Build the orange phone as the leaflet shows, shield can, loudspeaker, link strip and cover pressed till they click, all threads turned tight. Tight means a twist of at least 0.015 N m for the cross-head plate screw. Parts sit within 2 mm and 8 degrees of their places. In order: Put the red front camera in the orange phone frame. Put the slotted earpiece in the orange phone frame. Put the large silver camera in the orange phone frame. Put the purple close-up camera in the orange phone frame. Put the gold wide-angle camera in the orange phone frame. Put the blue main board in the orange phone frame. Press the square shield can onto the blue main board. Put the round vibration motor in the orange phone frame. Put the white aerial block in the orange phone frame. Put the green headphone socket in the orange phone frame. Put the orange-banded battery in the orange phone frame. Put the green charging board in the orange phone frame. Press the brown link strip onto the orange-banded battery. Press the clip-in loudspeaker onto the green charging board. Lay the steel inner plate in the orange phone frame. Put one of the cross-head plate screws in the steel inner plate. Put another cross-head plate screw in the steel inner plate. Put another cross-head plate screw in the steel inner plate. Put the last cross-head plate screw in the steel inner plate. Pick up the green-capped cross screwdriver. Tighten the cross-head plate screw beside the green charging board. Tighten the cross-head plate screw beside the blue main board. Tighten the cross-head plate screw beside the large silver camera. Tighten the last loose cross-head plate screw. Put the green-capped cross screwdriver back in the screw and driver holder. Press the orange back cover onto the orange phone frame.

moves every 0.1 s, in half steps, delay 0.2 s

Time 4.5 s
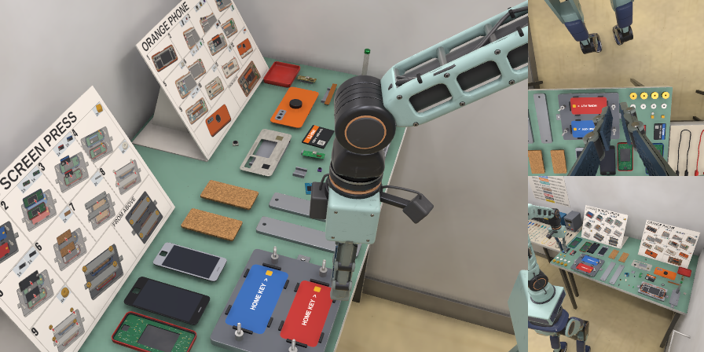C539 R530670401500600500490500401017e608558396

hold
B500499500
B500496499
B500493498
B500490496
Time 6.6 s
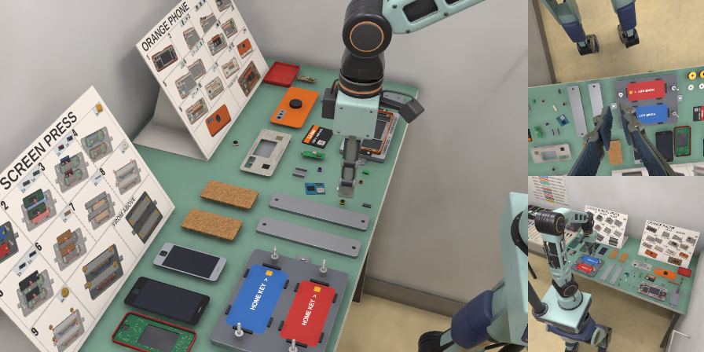C539 R538670457500600500479500402017e614558441

B500462488
R500500500 B500462488
B500463488
B500463488
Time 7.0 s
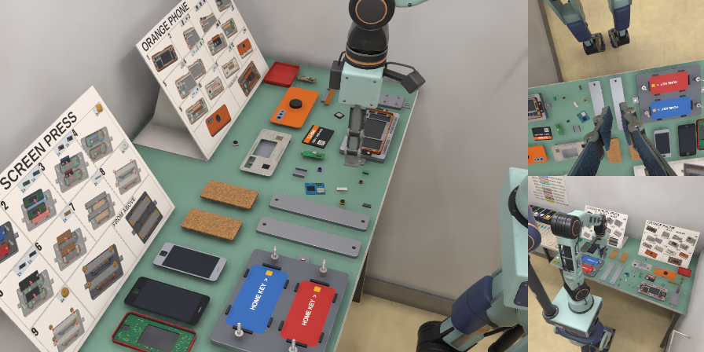C539 R543670477500600500476500403017e618558458

B500465488
B500467489
B500468490
B500469490
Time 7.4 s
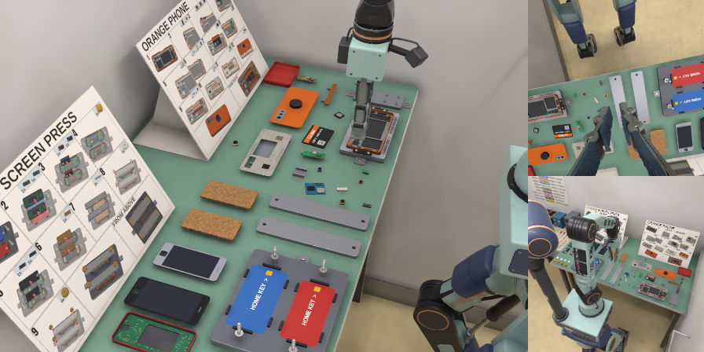C539 R548669496500600500472500404017e622558474

B500472491
B500475492
B500478493
B500480493
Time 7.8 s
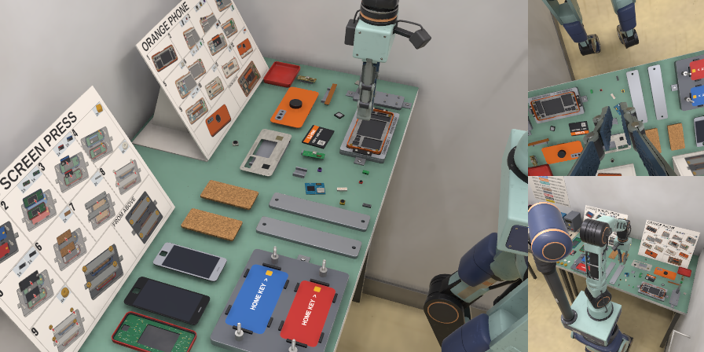C539 R552669511500600500470500405017e626558488

B500482494
B500485496
B500489497
B500492497
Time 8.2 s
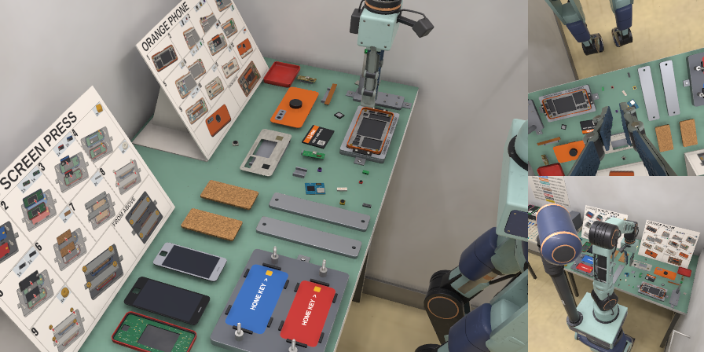C539 R555669521500600500468500405017e629558497

B500495498
hold
hold
hold
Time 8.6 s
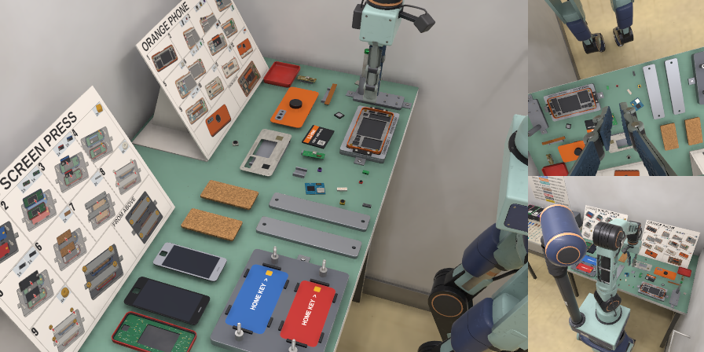C539 R556669524500600500467500406017e630558500

hold
hold
R500516500500502500500
R498534500500504500500
R496558500500506500500
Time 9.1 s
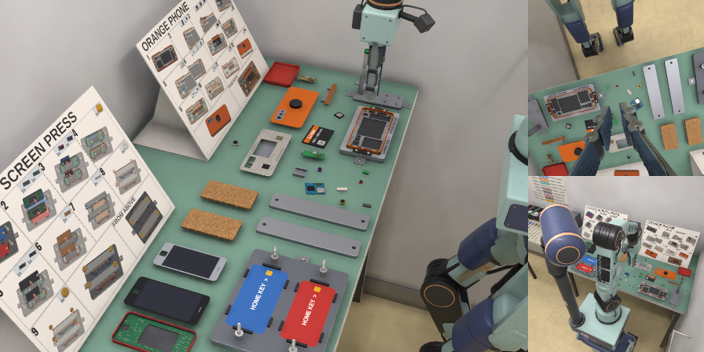C539 R556669524500600500467500406017e630558500

R496580498500506500500
R498598498500506500500
R498608500500508500500
R498610500500506502500
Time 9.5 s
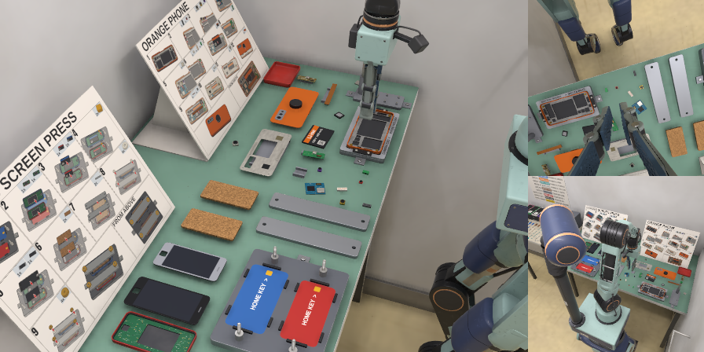C539 R556682524500600500463500407017e624559508

R498606498500504502500
R500588498
R500564500502502502500
R500540500
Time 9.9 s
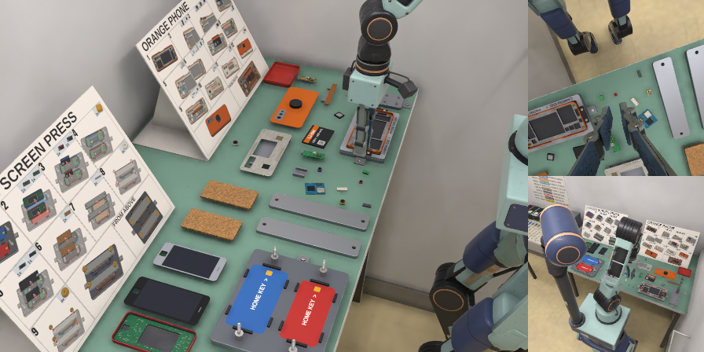C539 R555706524501600499459500409017e609566520

R502526500
R500512500
hold
hold
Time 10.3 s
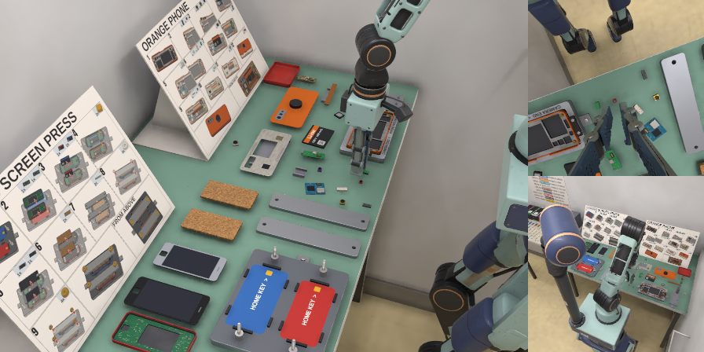C539 R555717523500600500458500409017e600571523

hold
R502506500500504500500
R504514500500506502500
R502522500
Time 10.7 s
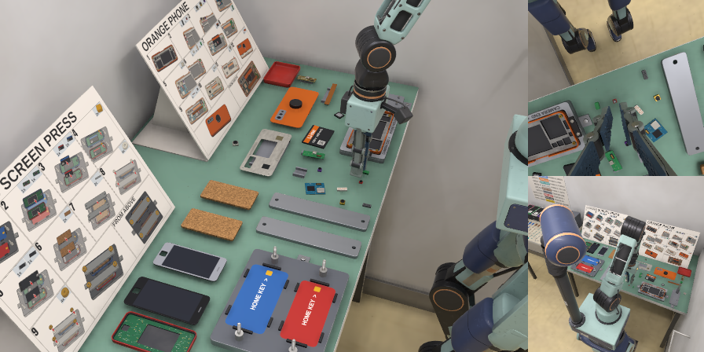C539 R555717523500600500458500409017e600571523

R500526500500502500500
R500520500
R498514502
R500512500
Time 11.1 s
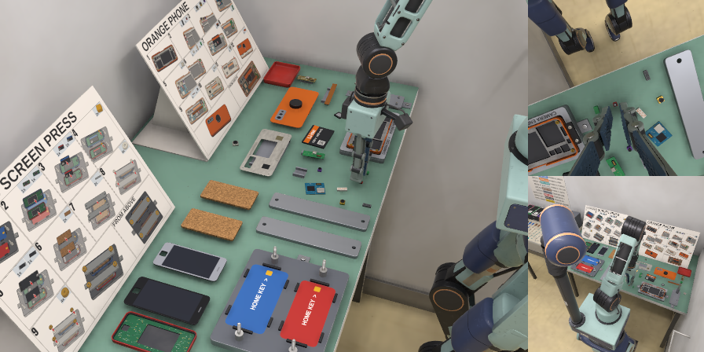C539 R556721523499600500455499411017e597573524

R500512500
R500508500
hold
hold
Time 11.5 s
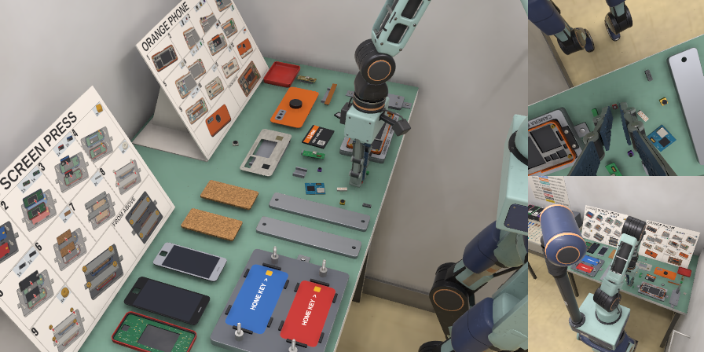C539 R555724523499600500455499411016e594575524

R500504500
R500502500
hold
R500500500500500500484
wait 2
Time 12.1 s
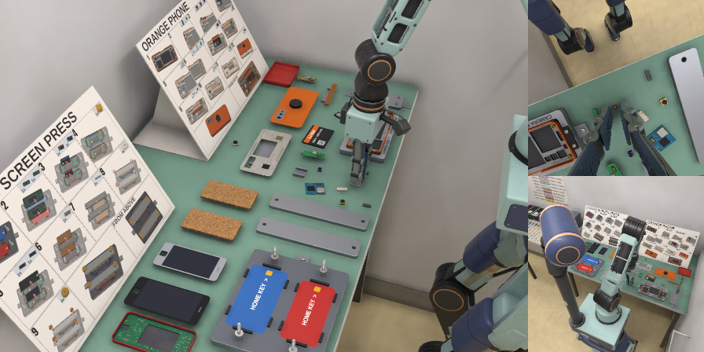C539 R555724523499600500455499411017e594575524

hold
hold
hold
hold
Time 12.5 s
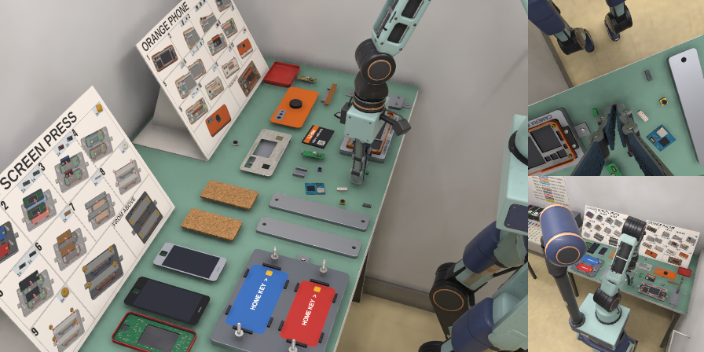C539 R556724523499600500455499411005e594574524

hold
R500484502500510500500
R501468508500524500500
R504462526500548500500
R506468545500570500500
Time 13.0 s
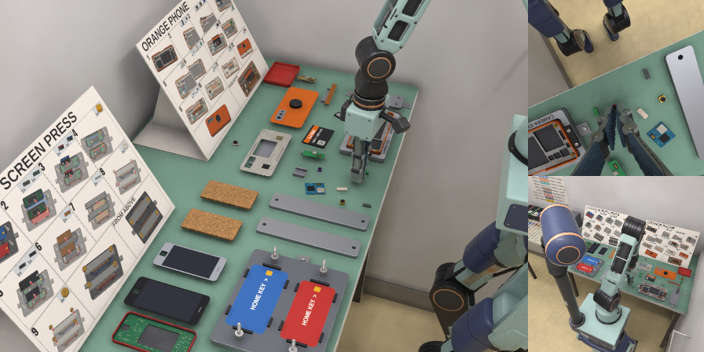C539 R555721524499600500450499413005e596574524

R509478557500584500500e524490506
R510486565500590502500e517496510
R510492569500590502500
R508496567500588500500
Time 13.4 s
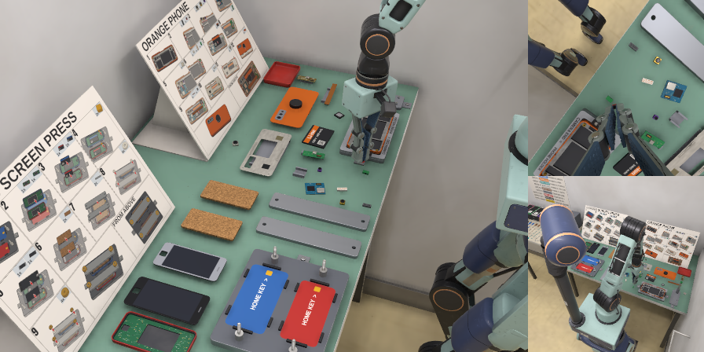C539 R557715534499600500412499452005e602570523

R509504557500582500500
R506508547502572500500
R503514528502550500500
R503518512502530500500
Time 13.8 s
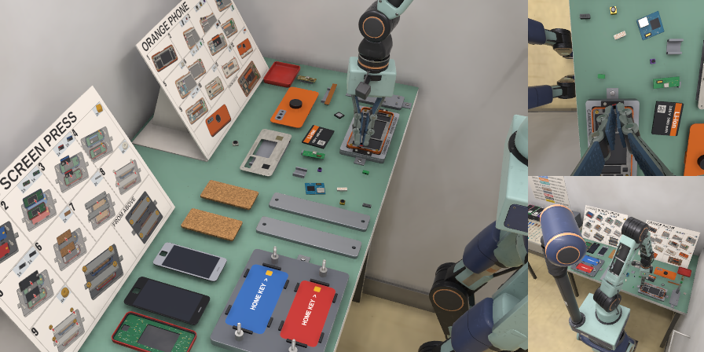C539 R559715548499600499401499515005e602571525

R502514504500516500500
R500504500500504500500
hold
R500500500
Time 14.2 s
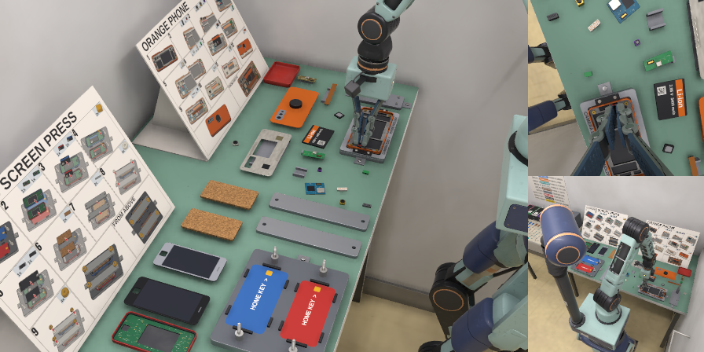C539 R560718551499600500407499536005e599573526

hold
R500504502
R500508502
R498508502
R498506500
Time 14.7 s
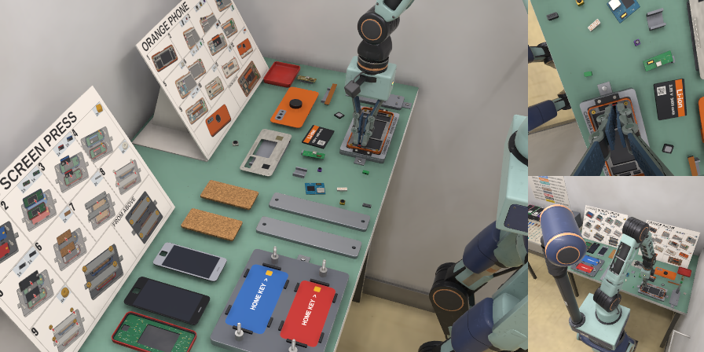C539 R560718551499600500406499535005e599573526

hold
hold
hold
R500502500
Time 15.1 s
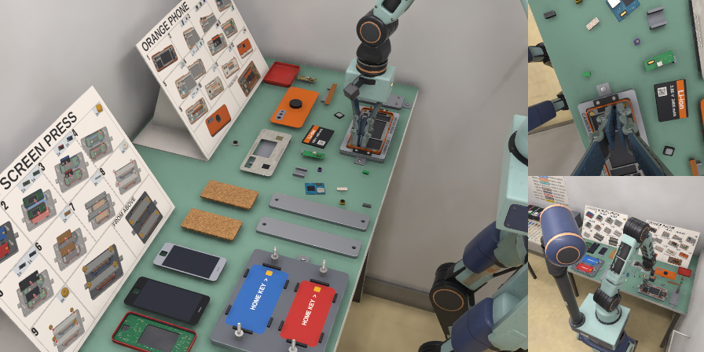C539 R559719551499600500406499535005e598574527

R500504500
hold
R500502500500500500510
R500500500500500500504
hold
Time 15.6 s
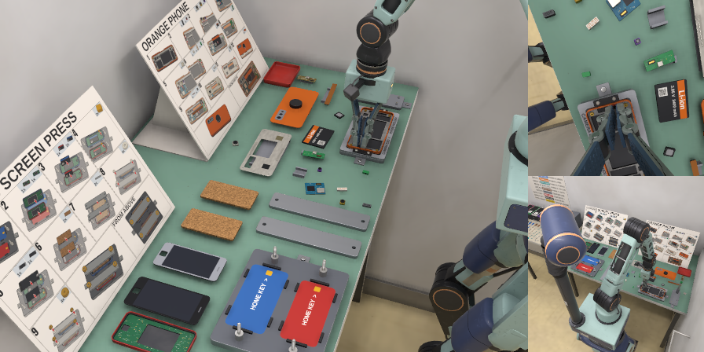C539 R559720551499600500406499535005e598574527

R500494500
R500488500
hold
R500498500500500500490
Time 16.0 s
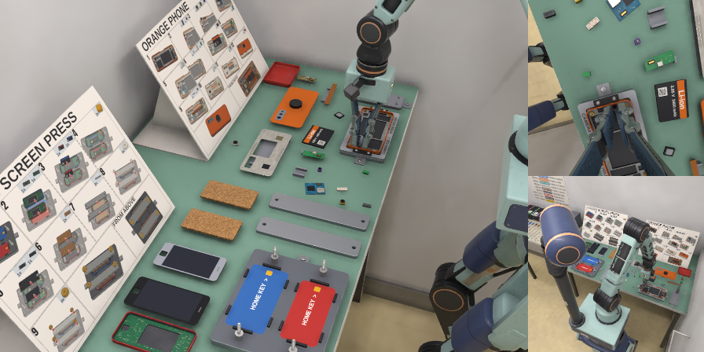C539 R559719551499600500406499535010e598573527

R500506500
R500508500
R500508500
R500508500
